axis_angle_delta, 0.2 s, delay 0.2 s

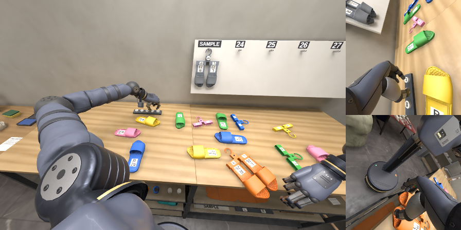R 490 -148 75, 4 13 -99, -95 30 0, 59, tips 14 9 124, 23 83 126, 6 84 125, -10 40 66, -21 39 59. L 474 591 69, 11 25 -96, -91 41 0, 17, tips 15 -25 124, 15 -69 125, 6 -43 74, -10 -40 66, -21 -39 59. Base. Head 44 40. Camera 111 60 542, 55 53 -64, 70 -72 0

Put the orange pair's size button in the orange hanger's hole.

right position: 0.0 0.0 0.0; gripper: 5.9; thumb: 0.0 0.0 0.0; index: 0.1 0.0 0.0; middle: -0.1 0.0 0.0; ring: 0.0 0.0 0.0; little: 0.0 0.0 0.0
left position: -0.4 6.4 -1.3; rotation: 0.95 -0.31 -0.09 2.8; thumb: 0.0 0.0 0.0; index: 0.0 -0.1 0.0; middle: 0.0 0.0 0.0; ring: 0.0 0.0 0.0; little: 0.0 0.0 0.0
